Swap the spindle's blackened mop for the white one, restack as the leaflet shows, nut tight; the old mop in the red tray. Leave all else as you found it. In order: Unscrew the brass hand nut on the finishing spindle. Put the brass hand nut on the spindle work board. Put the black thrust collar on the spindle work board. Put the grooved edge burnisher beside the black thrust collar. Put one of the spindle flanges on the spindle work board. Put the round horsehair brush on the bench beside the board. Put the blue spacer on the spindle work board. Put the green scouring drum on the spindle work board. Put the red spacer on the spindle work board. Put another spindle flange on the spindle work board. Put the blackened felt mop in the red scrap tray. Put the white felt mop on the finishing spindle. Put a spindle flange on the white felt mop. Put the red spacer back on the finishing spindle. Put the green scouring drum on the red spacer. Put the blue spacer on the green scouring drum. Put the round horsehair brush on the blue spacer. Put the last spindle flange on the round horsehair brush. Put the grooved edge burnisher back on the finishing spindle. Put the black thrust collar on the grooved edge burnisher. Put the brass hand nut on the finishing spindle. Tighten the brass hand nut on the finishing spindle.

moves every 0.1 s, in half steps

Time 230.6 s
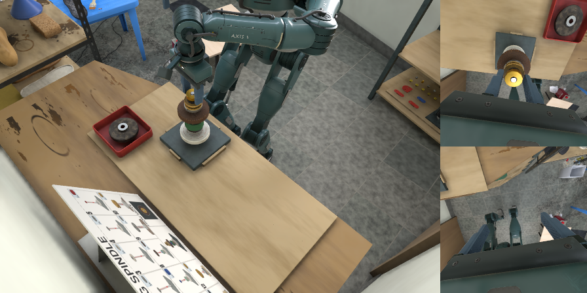C556 R449653495500600500425500566110e423612564 L486661400500600500431500573042e558621414

L500500500500390500500
L500498500500386500500e502490502
L500500500500386500500
L500500500500386500500
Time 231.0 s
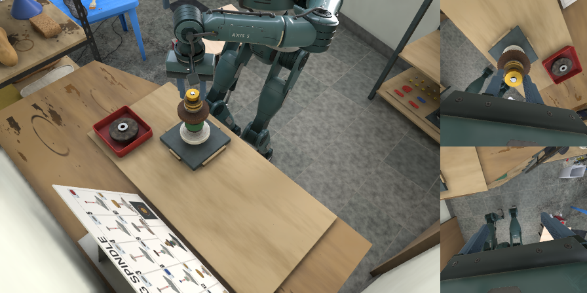C556 R449653495500600500425500566110e423612564 L486661400500600500400500499042e558620414

L500500500500386500500e502492502
L500500500500386500500
L500500500500386500500
L500500500500384500500e500490502
